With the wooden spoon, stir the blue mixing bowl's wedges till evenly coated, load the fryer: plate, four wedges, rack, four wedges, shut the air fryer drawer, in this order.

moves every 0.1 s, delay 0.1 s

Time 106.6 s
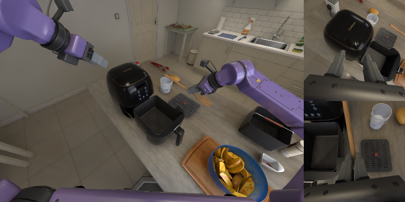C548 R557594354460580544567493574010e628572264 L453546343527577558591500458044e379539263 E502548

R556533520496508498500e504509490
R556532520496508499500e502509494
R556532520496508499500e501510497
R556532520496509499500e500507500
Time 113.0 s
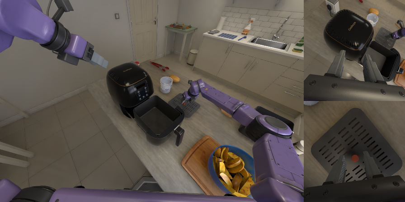C548 R567650384493595530598500521042e604585291 L453546343527577558591500458044e379539263 E502548

R500511500
hold
R500501500
hold
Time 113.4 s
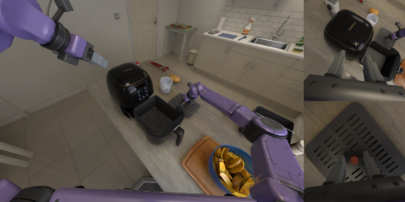C548 R567654384493595530598500521042e603587291 L453546343527577558591500458044e379539263 E502548

hold
R500500500500500500460
R500500500500500500460
R500499500500500500460
hold
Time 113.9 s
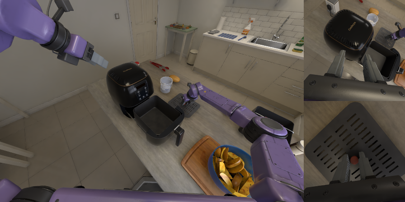C548 R567654384493595530598500521018e603587291 L453546343527577558591500458044e379539263 E502548

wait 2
R500494500
R500484500
R500472500
R500463499
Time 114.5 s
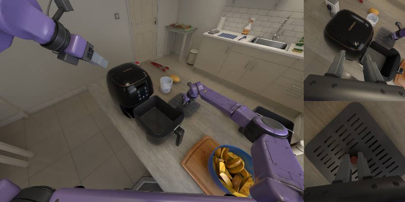C548 R567649384493595530598500520018e604585291 L453546343527577558591500458044e379539263 E502548

R500457499
R500456499e505484498
R500459500
R500467500
